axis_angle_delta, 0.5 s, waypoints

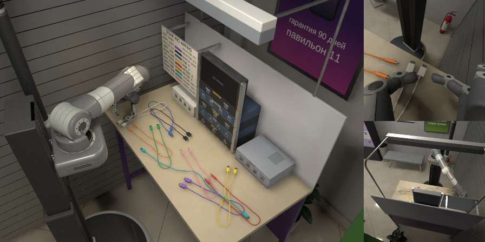R 298 465 34, -62 -37 -70, -62 77 13, 31, tips 0 -29 158, 30 123 158, 0 26 160, -30 125 157. Camera 146 -994 1338, 25 68 -69, 94 -35 0

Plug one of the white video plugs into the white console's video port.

position: 0.0 -0.6 -1.8; rotation: -0.07 0.03 1.00 6.4; gripper: 3.1; thumb: 0.0 0.0 0.0; index: 0.0 0.2 -0.1; middle: 0.0 0.0 0.0; ring: 0.0 0.1 0.0
